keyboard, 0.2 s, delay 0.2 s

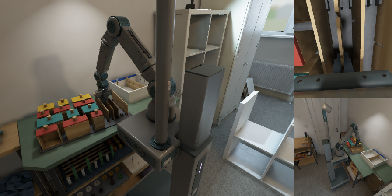R -315 550 930, -1 100 0, 83 1 55, 5. Base. Camera 617, -1 48 88, 100 2 0

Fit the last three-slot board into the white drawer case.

> r19 x5
